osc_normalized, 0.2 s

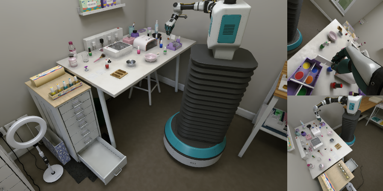R 371 -562 885, 12 5 -99, 44 89 10, 0, tips 15 39 125, 23 53 125, 6 55 125, -10 42 56, -22 42 51. Base. Camera 244 1144 1456, 17 -77 -62, -98 -22 1

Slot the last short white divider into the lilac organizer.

[-0.015, 0.001, 0.005, 0.001, -0.005, 0.000, 1.00, 0.000, 0.000, 0.000, 0.000, 0.000, 0.000, 0.000, 0.000, 0.000, 0.000, 0.000, 0.000, 0.000, 0.000, 0.000, -0.084, -0.020, -0.076]
